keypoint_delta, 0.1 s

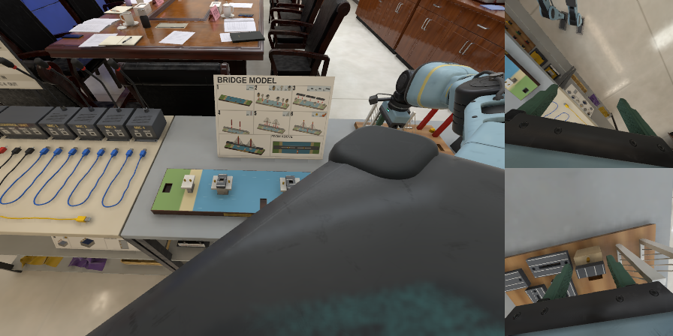R 503 515 591, 0 100 0, 8 0 100, 64. L -419 209 -32, 0 100 0, -79 0 -62, 110. Base. Head -38 51. Camera 1390, 0 78 63, 100 0 0

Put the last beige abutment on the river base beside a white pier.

R500510500500500500500500500 L500500500
